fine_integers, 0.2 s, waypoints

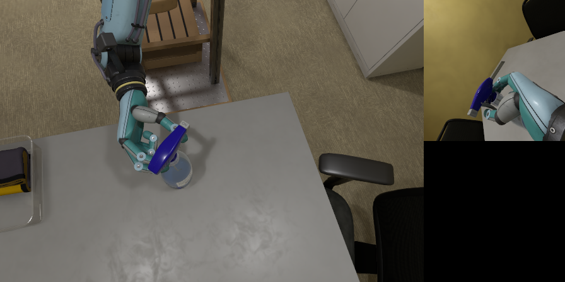R 851 -89 263, 71 70 0, 70 -71 -11, 39, tips 15 16 124, 24 67 125, 7 75 124, -10 43 56, -22 42 51. Camera 999 -78 719, -31 14 -94, 23 97 6
85060,-8853,26280,-17724,-6143,-16931,3948,1487,1614,12434,2389,6663,12461,655,7462,12443,-1022,4266,5632,-2178,4182,5114

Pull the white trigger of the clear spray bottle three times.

85055,-8849,26322,-17721,-6144,-16934,2496,1865,5064,11441,2151,4916,11892,601,5738,11900,-1029,4275,5572,-2147,4168,5108
